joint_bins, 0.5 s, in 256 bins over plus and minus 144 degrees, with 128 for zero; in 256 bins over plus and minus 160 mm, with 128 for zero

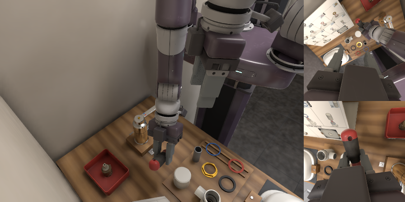R joints -27 33 50 93 1 -24 21, 423 -1 157, 42 21 -88, 15 -98 -17, 31. L joints -19 -2 23 100 0 52 -32, 401 70 467, 12 -4 -99, -78 -62 -7, 58. Torso joints 881. Base. Camera 681 169 725, -55 -44 -71, -60 80 -3

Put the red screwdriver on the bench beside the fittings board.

132 152 116 108 127 158 136 1 128 128 128 128 128 128 128 157 128 128 128 128
